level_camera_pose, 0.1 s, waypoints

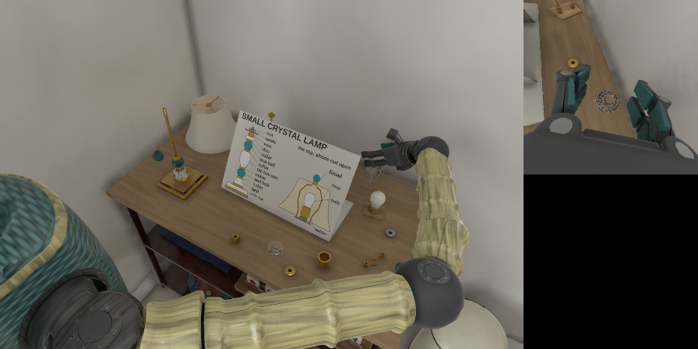R 358 818 895, -36 64 68, 88 1 47, 71. Base. Camera 943, -2 71 70, 100 3 0
R589704474464564568588501547071 B500500500

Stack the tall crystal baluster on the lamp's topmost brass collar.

R591706474465564568589500546071
